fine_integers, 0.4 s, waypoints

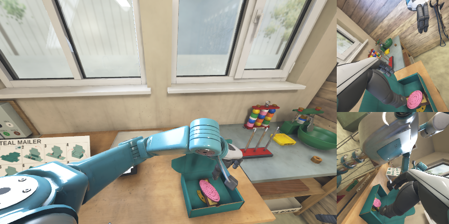R 418 -248 269, 11 49 -87, -57 75 34, 64, tips 15 7 125, 21 87 126, 4 86 126. L 414 10 282, 6 -4 -100, -86 51 -7, 72, tips 15 -3 124, 21 -90 125, 4 -90 126. Base. Head 32 30. Camera 113 51 648, 73 46 -50, 53 -85 0
41848,-24784,26930,-8037,26903,6537,6418,1474,730,12472,2120,8657,12570,427,8641,12565,41439,1008,28168,-15335,27036,-952,7204,1534,-317,12449,2093,-9013,12541,427,-9030,12571,0,0,0,5593,5248

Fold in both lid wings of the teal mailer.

41837,-24974,26909,-8033,26892,6565,6444,1479,722,12490,2116,8676,12570,430,8659,12568,41430,818,28195,-15331,27026,-921,7236,1541,-327,12451,2089,-9031,12539,424,-9059,12565,882,-6587,1611,5573,5257
